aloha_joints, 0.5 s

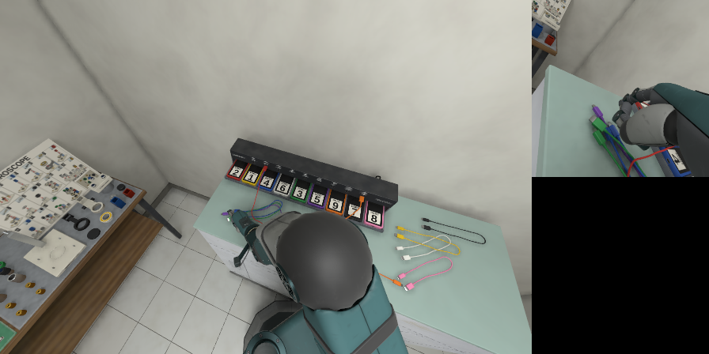R joints -91 41 126 -41 0, 33 535 55, -1 29 -96, -2 96 29, 0, tips 32 78 95, 29 110 121, 6 40 64. Torso joints 863. Base. Head 60 55. Camera -24 236 784, 29 50 -82, 87 -50 0
[-1.593, 0.715, 2.203, -0.719, -0.001, 0.00, 0.032, 0.078, 0.095, 0.029, 0.110, 0.121, 0.006, 0.040, 0.064, 0.863, 0.000, 0.000, 0.000, 1.049, 0.960]

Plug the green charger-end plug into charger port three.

[-1.593, 0.842, 2.161, -0.806, -0.001, 0.00, 0.032, 0.078, 0.096, 0.029, 0.110, 0.121, 0.006, 0.040, 0.064, 0.863, 0.000, 0.000, 0.000, 1.049, 0.960]
